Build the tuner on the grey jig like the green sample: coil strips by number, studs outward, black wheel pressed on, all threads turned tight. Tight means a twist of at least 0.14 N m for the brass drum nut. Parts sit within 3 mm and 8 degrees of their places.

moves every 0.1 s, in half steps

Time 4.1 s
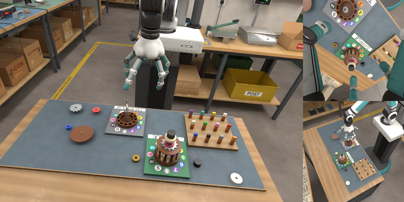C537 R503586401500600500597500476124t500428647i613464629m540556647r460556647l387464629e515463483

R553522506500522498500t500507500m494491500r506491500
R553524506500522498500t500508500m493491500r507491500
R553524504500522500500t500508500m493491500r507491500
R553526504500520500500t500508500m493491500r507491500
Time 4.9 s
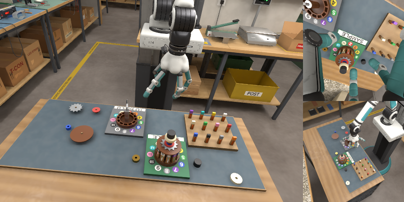C537 R528598403499600500583501444072t500448647i613464629m524533647r476533647l387464629e521465477

R553524504500520498500t500511500m493490500r507490500
R553526504500522498500t500511500m493490500r507490500
R553526504498522498500t500511499m493490499r507490499
R551526504500522498500t500511499m493490499r507490499
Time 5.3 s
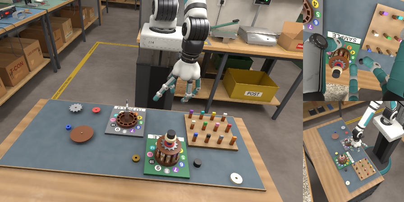C537 R539604403500600500573500432044t500462647i613464629m516521647r484521647l387464629e526467473

R551524506500520500500t500511500m496495500r504495500
R553526504500520500500t500511500m497496500r503496500
R553526504500522498500t500511500
R551526504500522498500t500504499m499498499r501498499
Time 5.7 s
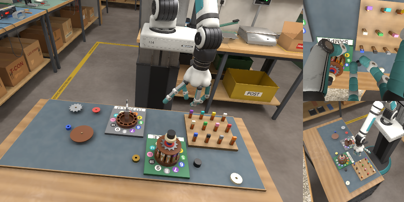C537 R551610403500600500561500421027t500475647i613464629m512517647r488516647l387464629e531470469

R551526504498522498500t500507496i499500501m495493496r505493496l501500501
R553526506500520500500t500501500i500500501m499499500r501499500l500500501
R553526506500520500500t500502501
R553526504500522498500m502503502r498503502
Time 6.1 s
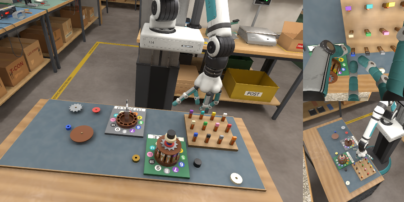C537 R563616404499600500548500412022t500478646i613463629m511514646r489514646l387463629e538474465

R551526504500522498500t500502500m501501500r499501500
R551524504500520498500t500508496i498501502m495494496r504494496l502501502
R553524504498520498500t500501500i500500499m500501500r500501500l500500499
R553524504498522500500t500501500i500500499m499499500r501499500l500500499
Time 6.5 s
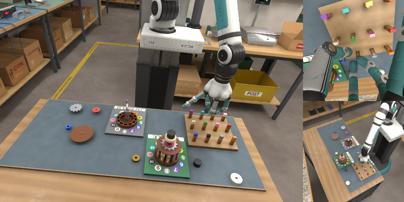C537 R575622404500600500533500406017t500482645i611464630m509513645r491513645l389464630e545479461

R553522504500522500500t500504498i497501503m498497498r503497498l503501503
R551522504500522498500t500511494i495501504m494491495r506491495l505501504
R551522506500522498500t500498502i501499499m502503502r498503502l499499499
R551520504500520498500
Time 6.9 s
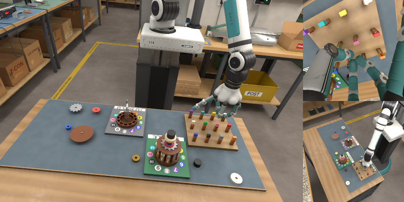C537 R586627405500600500517500401011t500486644i610464632m508511644r492511644l390464632e552484459

R553520504500520498500l496499496
R551518504500520500500m502503501r498503501
R549514505500520500500
R541510504500518498500
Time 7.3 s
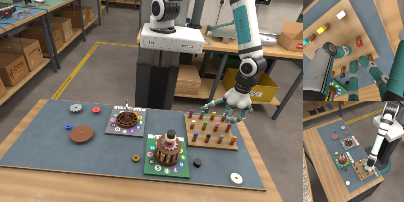C537 R597631405499600500502500400022t500480647i612463629m511516647r489516647l388463629e558489458

R531508505500514498500
R519506504l500500501
R508504503500504500500
Rl500500501
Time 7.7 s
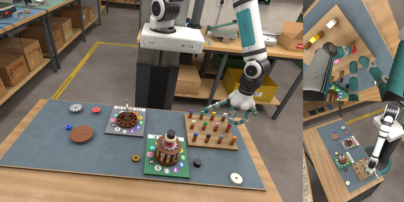C537 R601633406500600500496500400022t500480647i613463629m511516647r489516647l387463629e561491457

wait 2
Rl499500499
hold
R496496502
Rl498499498
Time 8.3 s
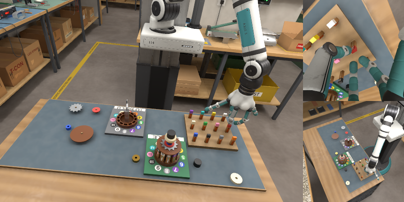C537 R601632406500600500496500400022t500480647i613463629m511516647r489516647l389464631e561491457

hold
hold
R498504502498498500500l499500499
R498512500
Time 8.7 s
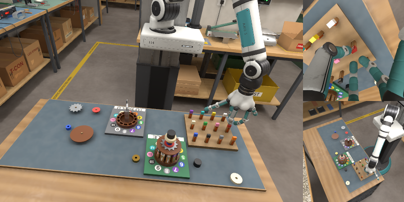C537 R601633406500600500497500400022t500480647i613463629m511516647r489516647l387463629e561491457

R498520500
R498522500
R496526502
R498524502t500502500m499499500r501499500
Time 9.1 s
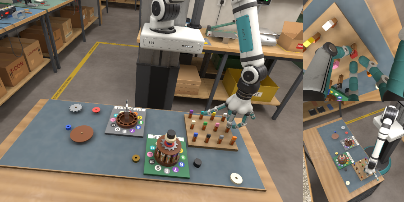C537 R601639405500600500497500400022t500480647i613463629m511516647r489516647l389464631e563494455

R498516502t500505500m497496500r503496500
R498508502t500505500
Rt500505500m497496500r503496500
Rt500505500m497495500r503495500
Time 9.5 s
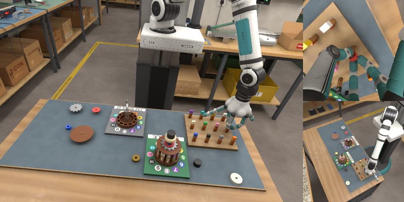C537 R601641405500600500497500400012t500486647i613463629m508512647r492512647l389464631e564496454

Rt500505500m497495500r503496500
Rt500506500m497495500r503495500
Rt500504498m498497498r502497498
Rt500508494i497501503m495494495r505494495l501500501
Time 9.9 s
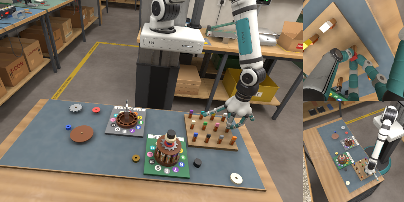C537 R601641405500600500497500400008t500488648i612463629m507510648r493510648l389464631e564496454

Rt500513491i495502505m493490492r507490492l504501503
Rt500514491i494502505m493490492r507490492l507502506
R498494502i494502505m493490493r507490493l507502505
R498476502i494502505l506502505
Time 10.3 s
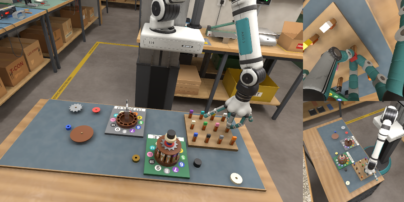C537 R601640406500600500497500400006t500489646i606465635m506509646r494509646l396466637e564496454

R498454502i494502505l506502505
R492434503i494502504l506502504
R484422504i494502504l503501502
R464420506i494502504l502501501
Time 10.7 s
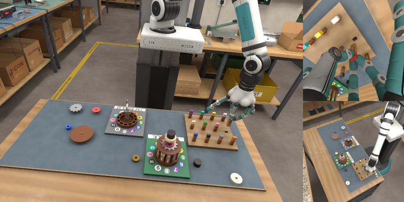C537 R599626406500600499497499400006t500489646i599468640m506509646r494509646l401468641e559488459

R439426511i493502504l503501502
R413438514
R393450516
R385462519i497501502
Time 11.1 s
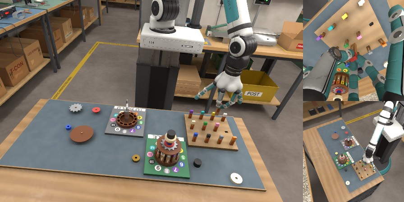C537 R579614408500600499497499400006t500489646i593469643m506509646r494509646l404469642e547476467

R381470519i497502502
R381476517
R381480517i499501500
R381486519
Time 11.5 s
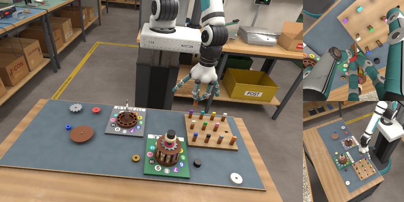C537 R554609412501600499497499400006t500489646i590471645m506509646r494509646l404469643e534468473

R379492520
R379496518i499500500
R381498517
R381500517
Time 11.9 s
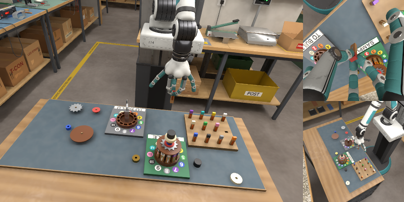C537 R529608416501600499497499400006t500489646i589471645m506509646r494509646l404469643e524465478

R379504518
R379510518
R379514518
R381518517
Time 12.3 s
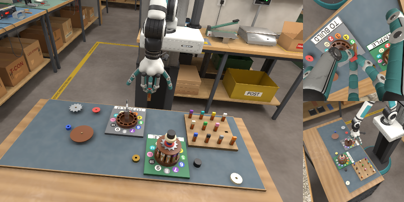C537 R504611420501600500497500400006t500489646i589471645m506509646r494509646l404469643e515465478

R387524517
R405532513
R425538510500502502500
R452546505
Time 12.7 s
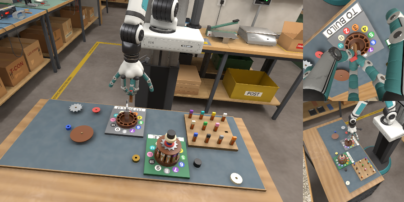C537 R485618422501600500496500400006t500489646i589471645m506509646r494509646l404469643e505468474

R476554503
R492554503
R498550502
R500538502
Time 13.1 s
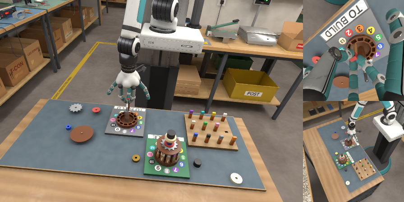C537 R484629422500600500496500400006t500489646i589471645m506509646r494509646l404469643e500474465

R500528502
R500514502
hold
hold
hold
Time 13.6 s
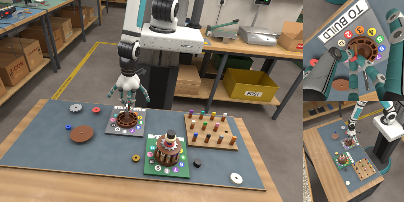C537 R484632422500600500496500400006t500489646i589471645m506509646r494509646l404469643e499477461

hold
hold
R500500502
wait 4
R500502502
R500504502
R500506502
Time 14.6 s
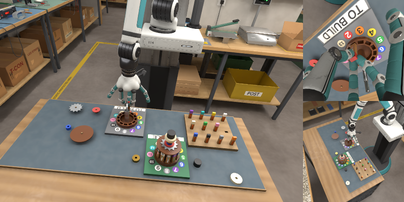C537 R484633422500600500496500400006t500489646i589471645m506509646r494509646l404469643e499477461

R500506502
R498506502
R498506502
R500506502
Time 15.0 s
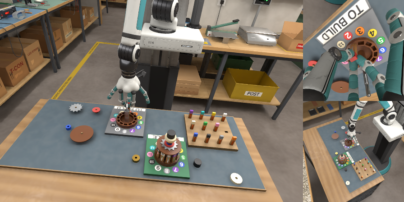C537 R484634422500600500496500400006t500489646i589471645m506509646r494509646l404469643e499478460

R500506502
R500506502
R498506502
R498506502
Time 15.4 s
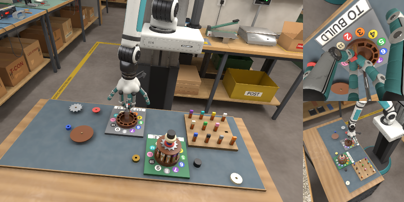C537 R484636422500600500496500400006t500489646i589471645m506509646r494509646l404469643e498479458

R500504502t500507496m497495497r503495497
R500502502t500501500m500499500r500499500
Rt500499500m500501500r500501500
Rm500501500r500501500
Rt500499499m501501499r499501499
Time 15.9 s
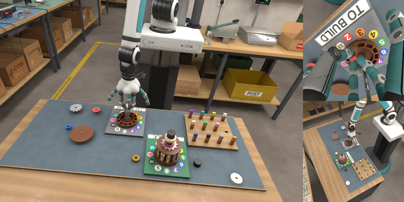C537 R484637422500600500496500400009t500487647i589471645m507510647r493510647l404469643e498480458

hold
Rt500495499i502499499m503503499r497504499l499500499
Rt500492500i511496494m504505500r496506500l491497494
Rt500494500i516495491r497505500l487496491
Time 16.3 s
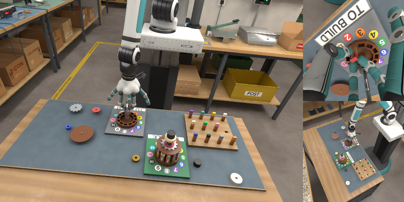C537 R484637422500600500496500400019t500481646i595469642m510514646r490514646l400468640e498480458

Ri515495490l487496490
Ri512496491l491497492
Rt500501500i509497493l494498494
R500496502i507498495l494498494
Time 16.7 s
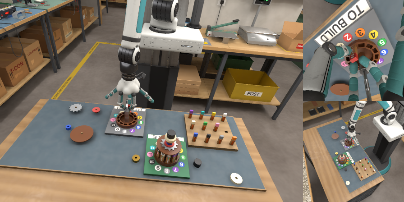C537 R484637422500600500496500400023t500480646i610464631m512516646r489516646l392465634e498480458

Rl495498495
hold
Ri501500499l498499498
Ri502499498l498499498
R498496500
R498478502
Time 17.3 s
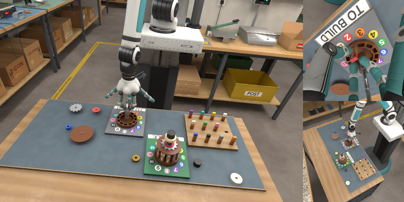C537 R484637422500600500496500400022t500481646i612464630m512516646r489516646l391465633e498480458

R500456502i501500499l496499496
R500436502
R500424502
R504420502
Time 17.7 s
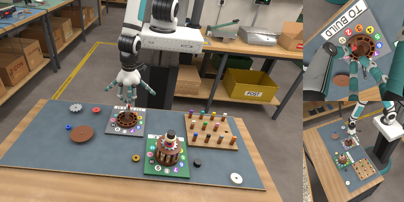C537 R484624422500600499496499400022t500481646i613464629m512516646r489516646l391465633e502472468

R512426499
R533442492
R559458483
R586474474
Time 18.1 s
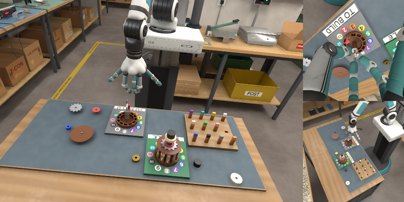C537 R491612420500600500496499400023t500481646i613463629m512516646r489516646l391465633e509466477

R603486468
R611498467
R615508467
R617516467
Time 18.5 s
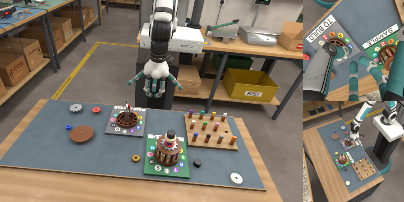C537 R515611413499600500496500400023t500481646i613463629m512516646r489516646l391465633e518467474

R617520467
R615524467
R615528467
R615532467
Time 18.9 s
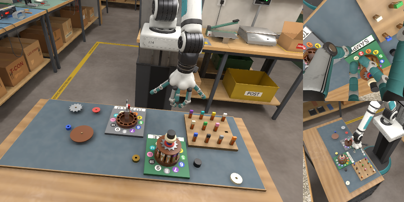C537 R540616405499600500496500400023t500481646i613463629m512516646r489516646l391465633e528472466

R615532465
R615532465
R615532467
R615532467
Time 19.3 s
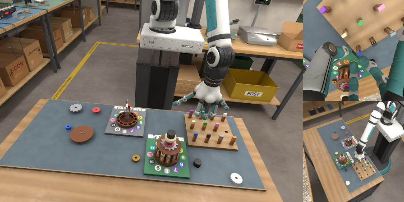C537 R565623398499600500496500400023t500481646i613463629m512516646r489516646l391465633e541481457

R615532465
R613530467
R609526470
R592520474
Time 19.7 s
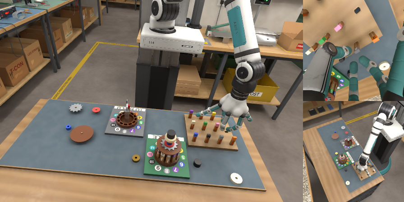C537 R590629390499600500496500400023t500481646i613463629m512516646r489516646l391465633e555493451

R568514480
R541510487
R519506494
R506502499
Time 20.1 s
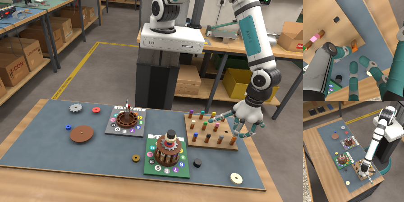C537 R600632387499600500496500400023t500481646i613463629m512516646r489516646l391465633e560499449

hold
hold
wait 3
R496496502
hold
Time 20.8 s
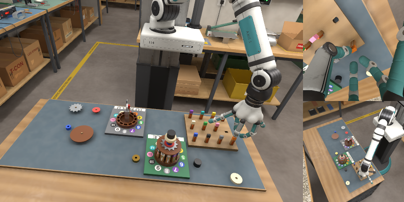C537 R600632387500600500496500400023t500481646i613463629m512516646r489516646l391465633e560499449

hold
hold
R498506502
R498512500
R498520500
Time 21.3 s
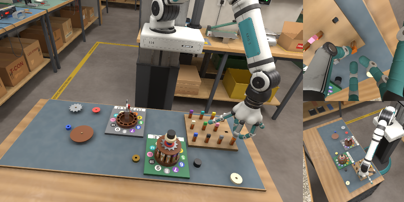C537 R600634387500600500496500400023t500481646i613463629m512516646r489516646l391465633e560500449

R498524500
R498526502
R498524502t500501500m499499500r500499500
R498516502t500504500m497496500r502497500
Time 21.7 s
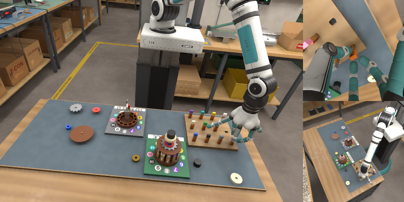C537 R600640386500600500496500400022t500481646i613463629m511515646r489516646l391465633e561504447

R498508502
Rt500504500m497496500r502497500
Rt500504500m497496500r502497500
Rt500504500m497496500r502497500
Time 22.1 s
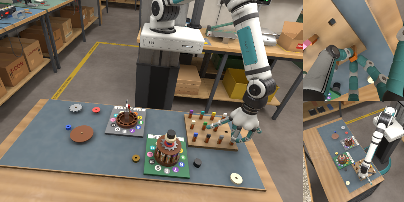C537 R600641386500600500496500400012t500487646i613463629m508511647r491513646l391465633e562505446

Rt500504500m497496500r502497500
Rr502496500
Rt500499500m500500499r503496500
Rt500504498i499500501m497496497r502498498
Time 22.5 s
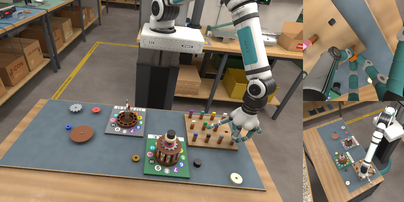C537 R600641386500600500496500400009t500487647i613463629m507510647r493510647l391465633e562505446

Rt500509495i496501504m495493495r504495496l499500499
R498494502t500514492i494502505m492489493r505493494l502501502
R496476502t500513492i493502506r506492494l504501504
R494454503i494502505r506492494l505501504
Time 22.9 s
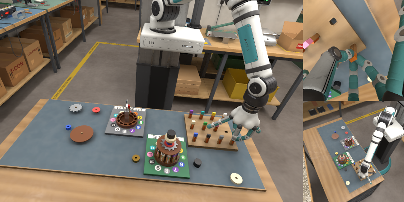C537 R600638387500600500496500400006t500489646i607465634m506509647r493510646l395466636e561503447

R483434506500502500500i494502505l505501504
R467422512500504500500i494502505l505502503
R440420521500508500500i494502504l503501502
R416424525502512500500i497501502m494489493l502501502
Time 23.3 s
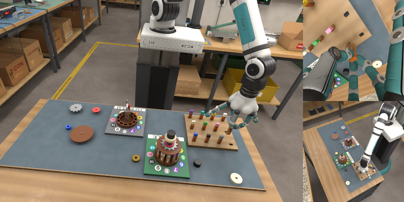C537 R593624389500600499493499400006t500489646i601467639m506509647r493510646l400468640e555491453

R399436531502514500500l505502503
R391448534500514500500i497501502l503501502
R387458535500514500500i496501502l500500499
R385466535502516502500
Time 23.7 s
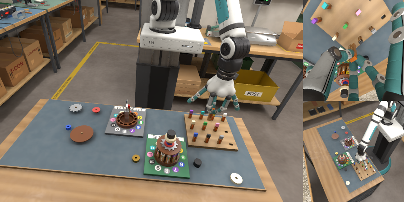C537 R568612396501600499481500402006t500489646i596469642m506509647r493510646l406469644e541477462

R385474535502516502500
R387478535500514502500i497501502
R387482537500514502500i496501502
R385486537500516502500
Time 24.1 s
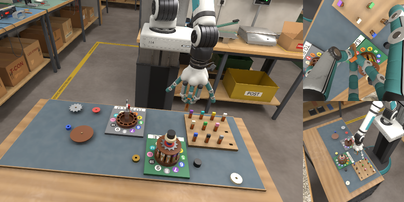C537 R544608404501600500471500404006t500489646i593470644m506509647r493510646l405469643e530470470

R385492535500516502500
R387496535500514502500i498501501m494488493
R387500535500514500500
R385504535500516500500
